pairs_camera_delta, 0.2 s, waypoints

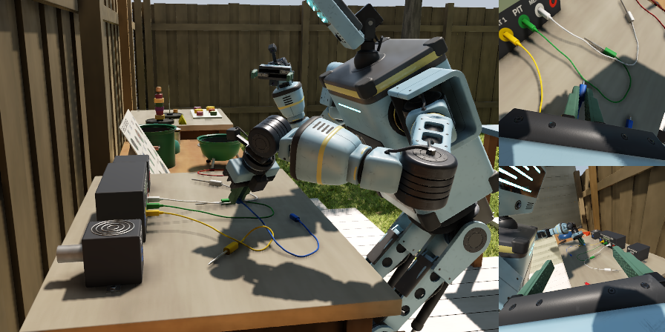R 72 -303 1695, -19 31 -93, -98 -11 17, 110. L -28 71 1166, -34 63 69, 83 -15 54, 12. Base. Camera 1281, 0 -97 -25

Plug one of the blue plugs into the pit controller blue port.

R: position x=+0 y=+0 z=+0 | L: position x=-39 y=+2 z=-14 rotation rx=-0.4 ry=-16.8 rz=-3.8 grip=-12 | base forward=+0 left=+0 turn_left=+0.0
